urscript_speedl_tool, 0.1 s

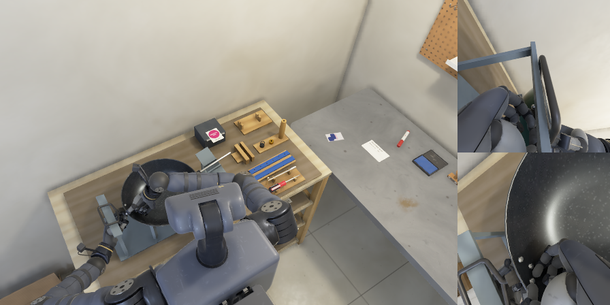R -361 1299 722, -68 49 -54, 8 79 61, 3, tips 18 33 106, 18 60 107, 6 43 73, -10 40 64, -22 40 57. L -366 1302 724, 78 -38 50, 43 -25 -87, 0, tips 18 -37 107, 19 -54 108, 7 -44 68, -10 -42 60, -21 -40 54. Base. Camera 1478, 1 78 62, 100 -2 0

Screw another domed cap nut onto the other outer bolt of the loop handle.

speedl(in_tool([0.000, 0.000, 0.000, 0.00, 0.00, 0.00]), a=5) # right
rq_move(245) # right
set_thumb([0.000, 0.000, 0.000]) # right
set_index([-0.010, 0.003, 0.003]) # right
set_middle([0.000, 0.000, 0.000]) # right
set_ring([0.000, 0.000, 0.000]) # right
set_little([0.000, 0.000, 0.000]) # right
speedl(in_tool([0.000, 0.000, 0.000, 0.00, 0.00, 0.00]), a=5) # left
rq_move(255) # left
set_thumb([0.000, 0.000, 0.000]) # left
set_index([0.000, 0.000, 0.000]) # left
set_middle([0.000, 0.000, 0.000]) # left
set_ring([0.000, 0.000, 0.000]) # left
set_little([0.000, 0.000, 0.000]) # left
set_base([0.000, 0.000, 0.00])
